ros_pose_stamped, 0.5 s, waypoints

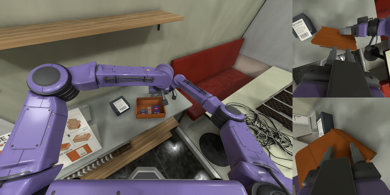R 623 -63 115, -10 76 -65, 50 -53 -69, 56. L 519 -57 259, 40 3 -91, 6 -100 -1, 30. Base. Camera 129 -2 682, 65 0 -76, 0 -100 0
right_pose: {position: {x: 0.6228, y: -0.0629, z: 0.1146}, orientation: {x: -0.871, y: -0.256, z: -0.066, w: 0.414}}
right_gripper: {position: 0.0556}
left_pose: {position: {x: 0.5191, y: -0.0572, z: 0.2594}, orientation: {x: -0.978, y: -0.029, z: -0.207, w: 0.009}}
left_gripper: {position: 0.0298}
base: {forward: 0.0000, left: 0.0000, turn_left: 0.000}

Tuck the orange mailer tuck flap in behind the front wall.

right_pose: {position: {x: 0.6219, y: -0.0612, z: 0.1156}, orientation: {x: -0.871, y: -0.257, z: -0.067, w: 0.413}}
left_pose: {position: {x: 0.5191, y: -0.0562, z: 0.2595}, orientation: {x: -0.977, y: -0.029, z: -0.210, w: 0.005}}
